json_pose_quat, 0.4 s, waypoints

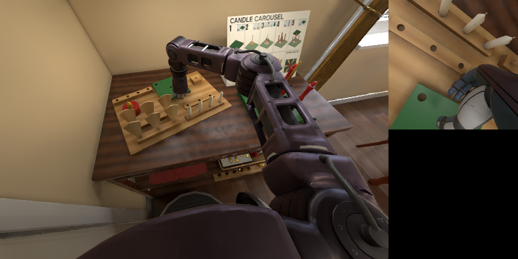R 621 -61 68, 66 12 -74, -74 -6 -67, 35, tips 13 16 105, 18 63 106, 4 63 105, -10 64 102, -23 65 92. Base. Camera 120 -16 486, 53 -12 -84, -22 -98 0
{"arm": {"position": [0.621, -0.061, 0.068], "rotation": [0.283, -0.695, 0.623, -0.221], "gripper": 0.035, "thumb": [0.013, 0.016, 0.105], "index": [0.018, 0.063, 0.106], "middle": [0.004, 0.063, 0.105], "ring": [-0.010, 0.064, 0.102], "little": [-0.023, 0.065, 0.092]}, "base": [0.000, 0.000, 0.000]}

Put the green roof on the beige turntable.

{"arm": {"position": [0.623, -0.050, 0.051], "rotation": [0.243, -0.772, 0.551, -0.204], "index": [0.017, 0.064, 0.106], "middle": [0.004, 0.062, 0.105]}, "base": [0.000, 0.000, -0.001]}
